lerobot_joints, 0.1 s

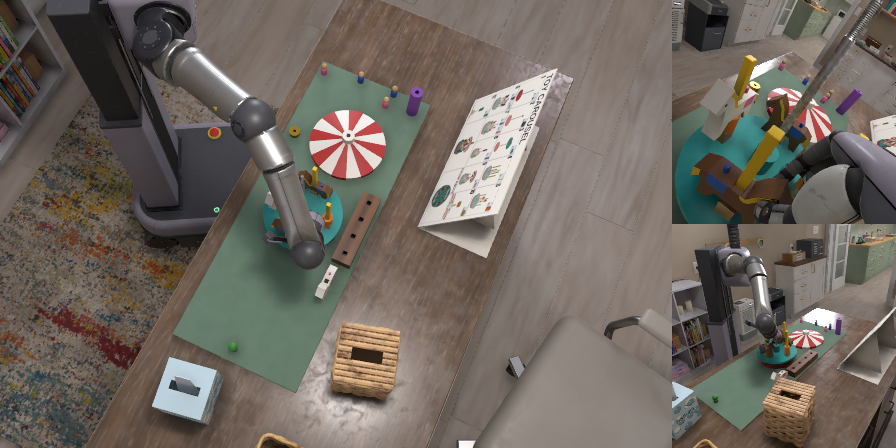R joints 109 44 -38 57 -134 89 50, 337 -482 132, -28 15 -95, 50 86 -2, 8, tips 13 24 104, 13 51 105, 5 38 52, -9 36 46. Torso joints 817. Base. Camera 318 -1050 1671, 6 35 -93, 100 -9 4
{"j1.pos": 109.0, "j2.pos": 44.0, "j3.pos": -37.9, "j4.pos": 56.7, "j5.pos": -133.5, "j6.pos": 89.3, "j7.pos": 49.6, "grip.pos": 10, "thumb_x.pos": 12.6, "thumb_y.pos": 23.6, "thumb_z.pos": 104.2, "index_x.pos": 13.0, "index_y.pos": 51.0, "index_z.pos": 104.9, "middle_x.pos": 5.2, "middle_y.pos": 37.9, "middle_z.pos": 52.3, "ring_x.pos": -9.1, "ring_y.pos": 36.0, "ring_z.pos": 46.4, "t1.pos": 816.9, "forward.pos": 0.0, "left.pos": 0.0, "turn_left.pos": 0.0}

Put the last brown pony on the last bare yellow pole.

{"j1.pos": 107.0, "j2.pos": 44.6, "j3.pos": -36.7, "j4.pos": 55.4, "j5.pos": -133.0, "j6.pos": 89.0, "j7.pos": 49.5, "grip.pos": 0, "thumb_x.pos": 13.5, "thumb_y.pos": 37.4, "thumb_z.pos": 100.3, "index_x.pos": 14.9, "index_y.pos": 38.6, "index_z.pos": 100.4, "middle_x.pos": 5.2, "middle_y.pos": 37.9, "middle_z.pos": 52.3, "ring_x.pos": -9.1, "ring_y.pos": 36.0, "ring_z.pos": 46.3, "t1.pos": 816.9, "forward.pos": 0.1, "left.pos": 0.2, "turn_left.pos": 0.0}
